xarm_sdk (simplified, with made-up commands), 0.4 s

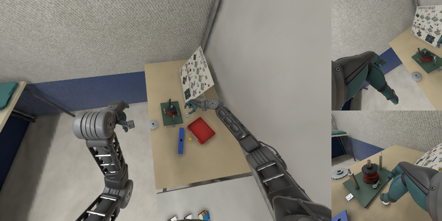R 583 -234 91, -15 45 -88, 95 32 0, 24, tips 15 19 124, 15 74 126, 6 43 74, -10 40 66. L 451 140 380, 0 0 -100, -100 0 0, 96, tips 15 12 123, 21 -106 124, 4 -106 125, -13 -107 122. Base. Head -9 63. Camera 222 -10 848, 45 -7 -89, -15 -99 0
right.set_servo_cartesian([583.2, -234.5, 90.7, 179.8, -28.4, 109.1])
right.set_gripper_position(215)
right.move_thumb(15.1, 19.2, 124.5)
right.move_index(15.4, 74.0, 125.8)
right.move_middle(6.0, 43.0, 73.9)
right.move_ring(-9.7, 40.2, 65.5)
left.set_servo_cartesian([450.6, 139.7, 379.5, 180.0, -0.1, -90.0])
left.set_gripper_position(850)
left.move_thumb(15.1, 12.0, 123.1)
left.move_index(21.1, -105.7, 124.2)
left.move_middle(4.0, -106.2, 125.3)
left.move_ring(-12.5, -106.9, 121.5)
base.move(0.0, 0.0, 0.0)
head.move(-8.6, 62.9)

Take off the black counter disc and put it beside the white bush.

right.set_servo_cartesian([608.1, -163.1, 152.8, 179.8, -28.6, 109.2])
right.set_gripper_position(212)
right.move_thumb(15.4, 19.5, 124.5)
right.move_index(15.3, 73.9, 125.3)
right.move_middle(6.1, 43.5, 73.4)
right.move_ring(-9.7, 40.2, 65.2)
left.set_servo_cartesian([450.7, 140.1, 379.6, 180.0, 0.0, -90.0])
base.move(0.0, -0.1, 0.0)
head.move(-8.6, 62.8)
